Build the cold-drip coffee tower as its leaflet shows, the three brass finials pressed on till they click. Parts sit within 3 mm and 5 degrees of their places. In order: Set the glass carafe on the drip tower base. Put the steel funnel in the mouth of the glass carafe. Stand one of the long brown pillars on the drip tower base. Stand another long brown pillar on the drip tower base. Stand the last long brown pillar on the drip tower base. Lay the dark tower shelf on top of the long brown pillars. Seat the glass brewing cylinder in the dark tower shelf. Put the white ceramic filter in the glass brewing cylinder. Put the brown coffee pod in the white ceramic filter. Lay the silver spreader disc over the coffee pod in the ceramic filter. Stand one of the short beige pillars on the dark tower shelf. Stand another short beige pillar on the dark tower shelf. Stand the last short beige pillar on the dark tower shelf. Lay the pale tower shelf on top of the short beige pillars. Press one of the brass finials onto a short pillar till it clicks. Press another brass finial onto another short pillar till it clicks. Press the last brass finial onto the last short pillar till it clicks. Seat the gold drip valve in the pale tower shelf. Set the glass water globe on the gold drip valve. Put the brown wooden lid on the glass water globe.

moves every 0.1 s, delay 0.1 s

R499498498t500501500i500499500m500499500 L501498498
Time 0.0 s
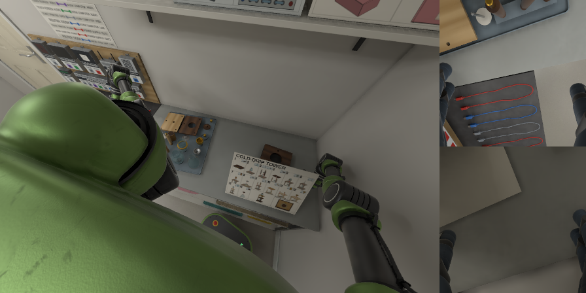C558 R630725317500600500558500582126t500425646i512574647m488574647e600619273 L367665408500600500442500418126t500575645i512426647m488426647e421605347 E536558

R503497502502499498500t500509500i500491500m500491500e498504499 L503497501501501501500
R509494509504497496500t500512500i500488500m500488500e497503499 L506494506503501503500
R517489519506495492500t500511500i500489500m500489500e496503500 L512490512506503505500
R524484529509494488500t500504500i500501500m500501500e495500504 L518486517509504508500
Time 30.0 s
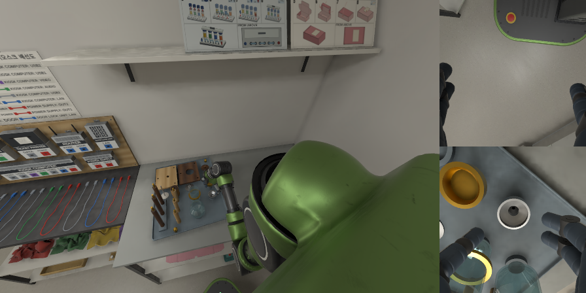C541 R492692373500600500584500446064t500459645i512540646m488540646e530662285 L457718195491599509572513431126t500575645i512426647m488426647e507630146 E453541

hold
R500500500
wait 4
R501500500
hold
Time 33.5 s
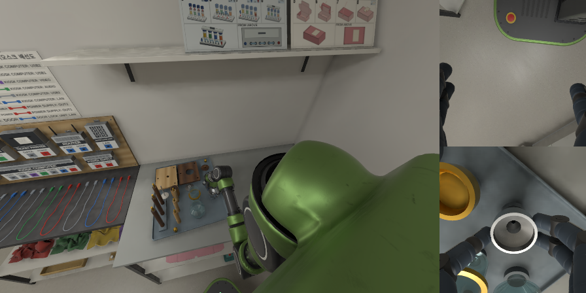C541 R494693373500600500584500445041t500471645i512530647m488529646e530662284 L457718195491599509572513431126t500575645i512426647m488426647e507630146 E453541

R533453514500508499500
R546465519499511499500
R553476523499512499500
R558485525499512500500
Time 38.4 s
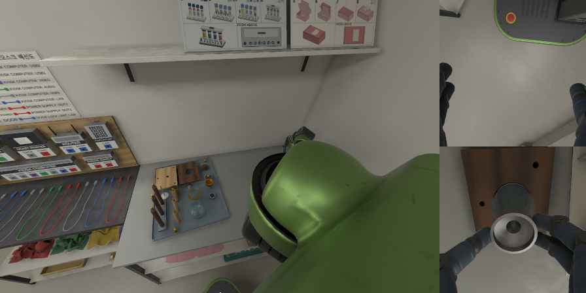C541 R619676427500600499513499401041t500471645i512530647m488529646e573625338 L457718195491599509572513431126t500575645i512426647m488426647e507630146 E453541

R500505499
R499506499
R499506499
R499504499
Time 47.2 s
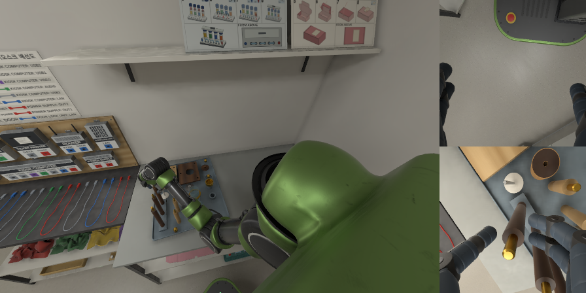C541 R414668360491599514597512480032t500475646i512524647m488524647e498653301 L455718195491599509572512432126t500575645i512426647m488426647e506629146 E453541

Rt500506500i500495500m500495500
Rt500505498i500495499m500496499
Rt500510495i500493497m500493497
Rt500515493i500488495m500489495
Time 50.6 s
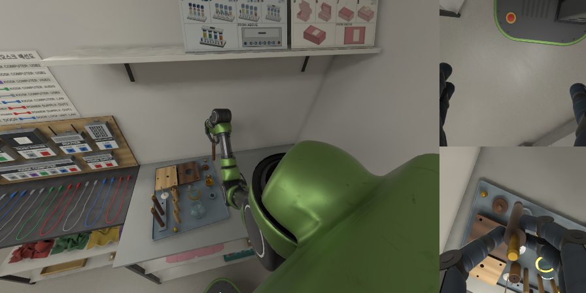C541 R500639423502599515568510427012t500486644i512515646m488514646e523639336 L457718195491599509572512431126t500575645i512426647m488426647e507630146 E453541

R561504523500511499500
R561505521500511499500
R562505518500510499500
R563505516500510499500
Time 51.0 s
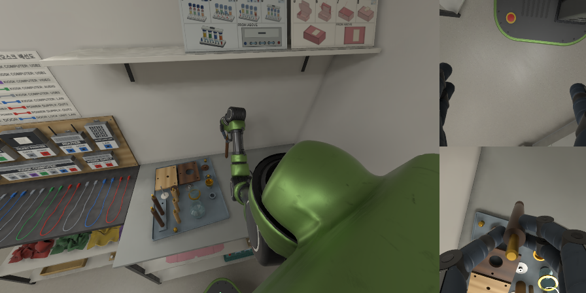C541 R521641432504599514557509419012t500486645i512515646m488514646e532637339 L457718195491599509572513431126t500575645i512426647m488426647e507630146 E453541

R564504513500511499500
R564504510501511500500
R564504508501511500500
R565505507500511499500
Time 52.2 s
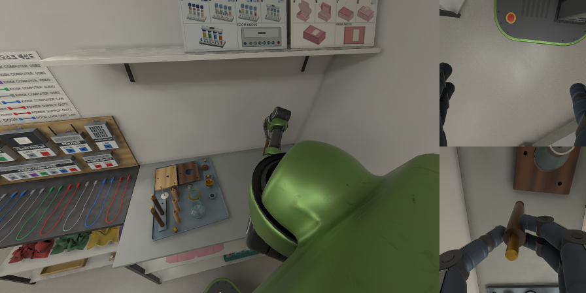C541 R590648441510599510522507403012t500486645i512515646m488514646e560626344 L457718195491599509572513431126t500575645i512426647m488426647e507630146 E453541

R560506504500510499500
R554508503500509499500
R543517502501508499500
R532526502501507499500
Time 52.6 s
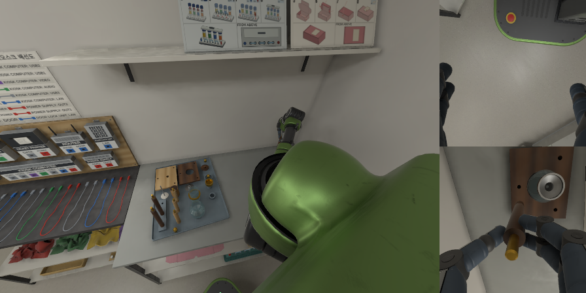C541 R611651442511599508510507401012t500486645i512515646m488514646e569618346 L457718195491599509572513431126t500575645i512426647m488426647e507630146 E453541

R518530501
R508526500
R501516499
R499507499
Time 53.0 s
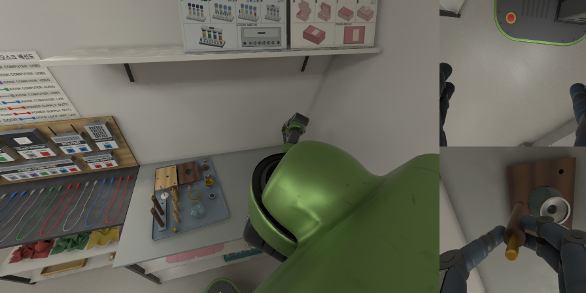C541 R618661443512599508505507400012t500486645i512515646m488514646e570617346 L457718195491599509572513431126t500575645i512426647m488426647e507630146 E453541

hold
hold
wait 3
R498498499
hold
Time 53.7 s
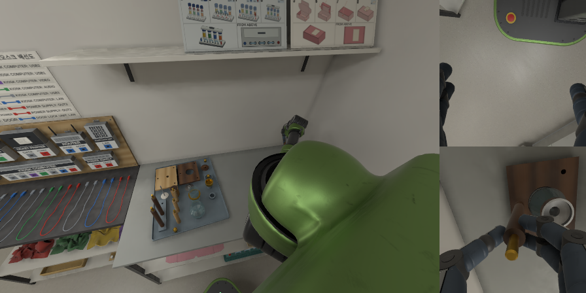C541 R618662443512599508505507400012t500486645i512515646m488514646e570617345 L457718194491599509572513431126t500575645i512426647m488426647e507630146 E453541

hold
hold
R499499498
R499500498500500501500
R499502499501500502500
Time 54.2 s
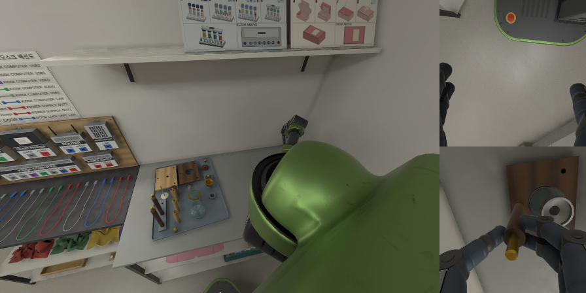C541 R617662443512599508506507400012t500486645i512515646m488514646e570618345 L457718194491599509572513431126t500575645i512426647m488426647e507630146 E453541

R500503499
R500503499
R499503499
R499503499
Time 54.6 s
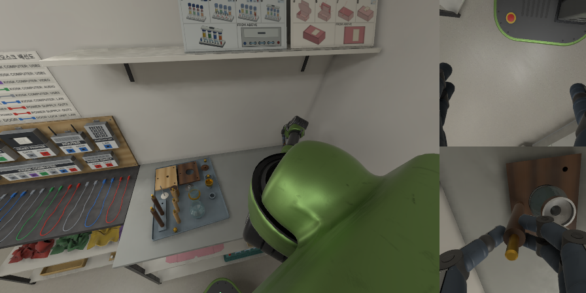C541 R618663443510599509505508400012t500486645i512515646m488514646e571618345 L457718194491599509572513431126t500575645i512426647m488426647e507630146 E453541

R499503499
R499503499
R500504499
R500505499
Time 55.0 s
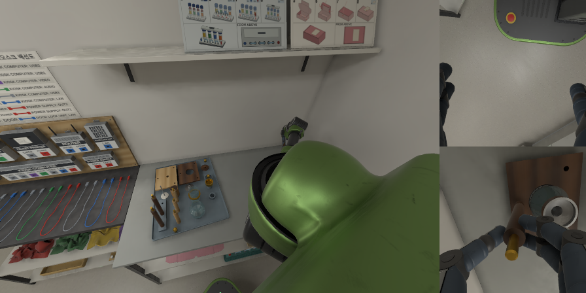C541 R617665443510599509505508400012t500486645i512515646m488514646e571618345 L457718194491599509572513431126t500575645i512426647m488426647e507630146 E453541

R500505499
R499504499
hold
R499501499
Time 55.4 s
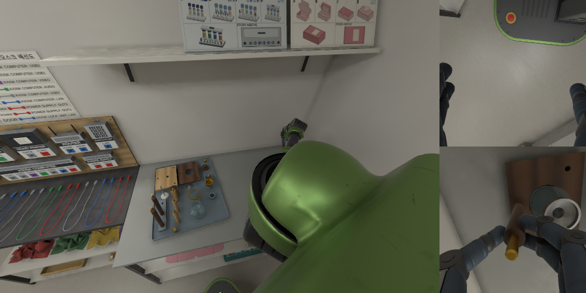C541 R617667443510599509505508400012t500486645i512515646m488514646e570618345 L457718194491599509572513431126t500575645i512426647m488426647e507630146 E453541

R499500499
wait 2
Rt500506498i500493497m500495498
Rt500499500i500499500m500499500
Rt500498500i500502500m500502500
Rt500497500i500503500m500503500
Rt500497500i500504500m500504500
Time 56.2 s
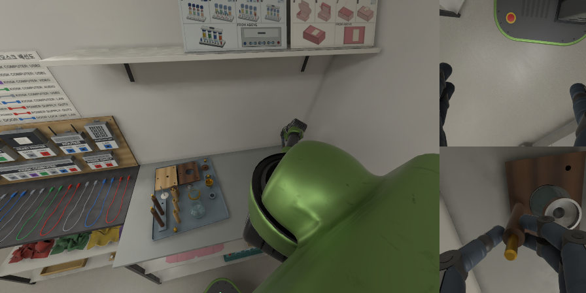C541 R617667443510599509505508400016t500483645i512517647m488516646e571618345 L457718195491599509572513431126t500575645i512426647m488426647e507630146 E453541

Rt500492500i500508500m500509500
Rt500492500
hold
hold
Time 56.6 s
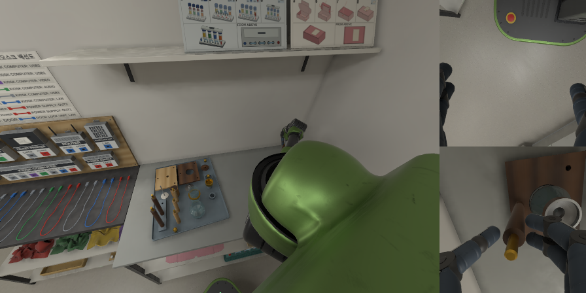C541 R617667443510599509505508400031t500475645i512524647m488524646e570618345 L457718194491599509572513431126t500575645i512426647m488426647e507630146 E453541

hold
R500493499
R500483499
R500469499
R499456499
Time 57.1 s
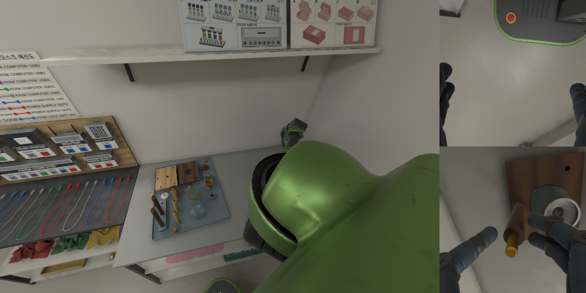C541 R618664443510599509505508400033t500474645i512525647m488525646e571618345 L457718194491599509572513431126t500575645i512426647m488426647e507630146 E453541

R495450497500499500500t500499500i500501500m500501500
R488450494499497501500
R478460488499494501500
R468474483499492501500
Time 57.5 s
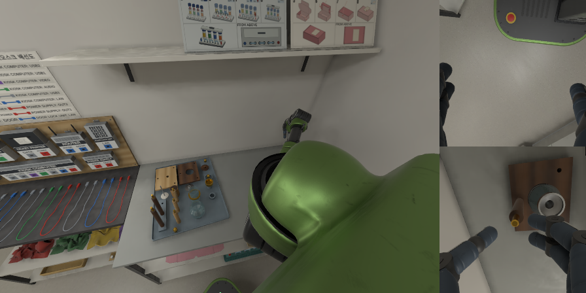C541 R615648442510599509507508401035t500474645i512525647m488525646e570617346 L457718194491599509572513431126t500575645i512426647m488426647e507630146 E453541

R457487477499491501500
R448494472499489501500
R442497470499488501500
R440498468498487501500
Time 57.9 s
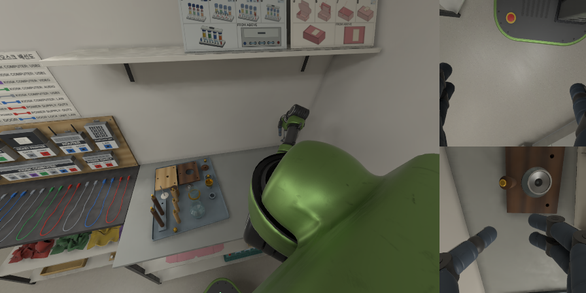C541 R600642434508599510519508402035t500473645i512526647m488526646e563628341 L457718194491599509572513431126t500575645i512426647m488426647e507630146 E453541

R438498468498487501500
R438499468498487501500
R438499468498486501500
R438499468498486501500
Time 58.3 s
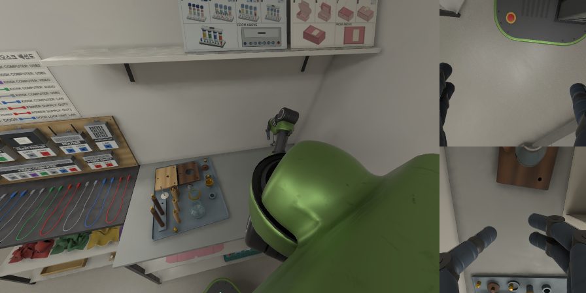C541 R579642423506599510534507406035t500473645i512526647m488526646e554638335 L457718195491599509572513431126t500575645i512426647m488426647e507630146 E453541

R439499468498487501500
R438499468498487501500
R438498468498487501500
R438498468498487501500
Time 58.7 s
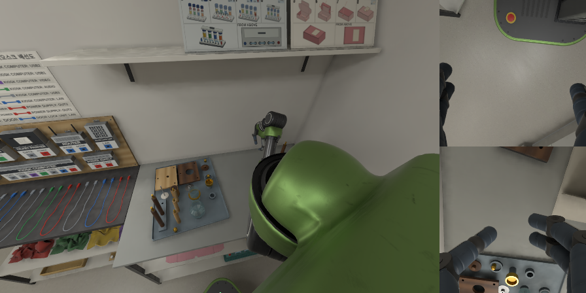C541 R557642413505599509548506413035t500473645i512526647m488526646e545644329 L457718195491599509572513431126t500575645i512426647m488426647e507630146 E453541

R438499468498487501500
R438499468498486501500
R438499467499486501500
R438498467501487501500
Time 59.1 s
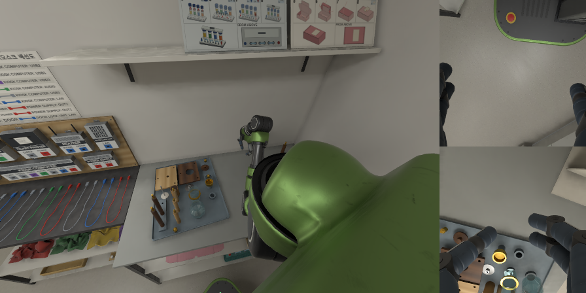C541 R536641402503600508562504422035t500473645i512526647m488526646e537649324 L457718195491599508572513431126t500575645i512426647m488426647e507630146 E453541

R439498467503487502500
R439498468503487502500
R439498468502487502500
R439498468502487501500
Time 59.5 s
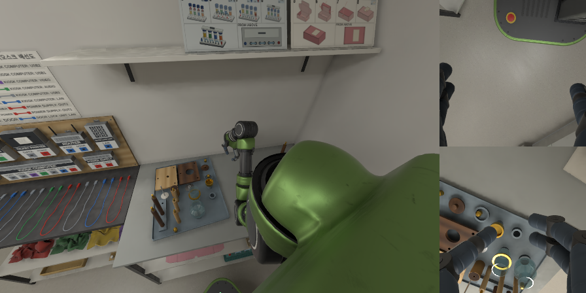C541 R514641391500599511574508433035t500473645i512526647m488526646e529653317 L457718195491599509572513431126t500575645i512426647m488426647e507630146 E453541

R439498468501487501500
R439498467500486501500
R440498468500487502500
R440498468499487502500
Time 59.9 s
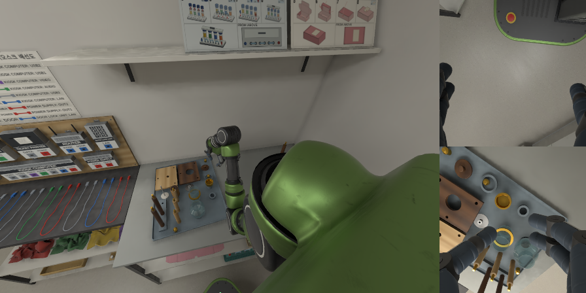C541 R492640380498599513583509446035t500473645i512526647m488526646e521654312 L457718195491599509572513431126t500575645i512426647m488426647e507630146 E453541

R440499468498487501500
R439498468498486500500
R439498469498487500500
R439498469497487500500
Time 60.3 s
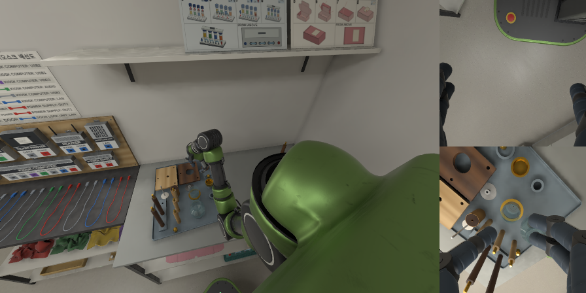C541 R471640369495599511591508460035t500473645i512526647m488526646e513654310 L457718195491599509572513431126t500575645i512426647m488426647e507630146 E453541

R440498469497487500500
R440498468497487499500
R440498468496487498500
R440497469496487497500
